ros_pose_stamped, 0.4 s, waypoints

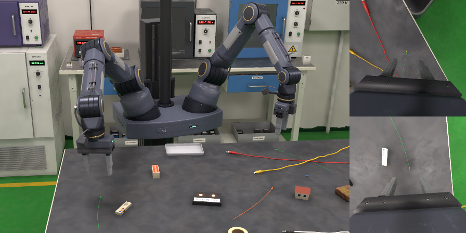R 576 -448 102, 4 7 -100, -49 -87 -8, 60. L 457 325 92, 1 -5 -100, -59 81 -5, 60. Base. Camera 1890 -707 829, -86 34 -37, 36 93 2
right_pose: {position: {x: 0.5763, y: -0.4475, z: 0.1022}, orientation: {x: -0.966, y: 0.256, z: -0.010, w: 0.039}}
right_gripper: {position: 0.0599}
left_pose: {position: {x: 0.4570, y: 0.3250, z: 0.0923}, orientation: {x: 0.308, y: -0.951, z: 0.027, w: 0.004}}
left_gripper: {position: 0.0596}
base: {forward: 0.0000, left: 0.0000, turn_left: 0.000}

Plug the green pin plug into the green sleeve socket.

right_pose: {position: {x: 0.5873, y: -0.4519, z: 0.0532}, orientation: {x: -0.984, y: 0.179, z: 0.001, w: 0.002}}
left_pose: {position: {x: 0.4579, y: 0.3301, z: 0.0532}, orientation: {x: 0.291, y: -0.957, z: 0.000, w: 0.001}}
base: {forward: 0.0002, left: -0.0002, turn_left: 0.000}
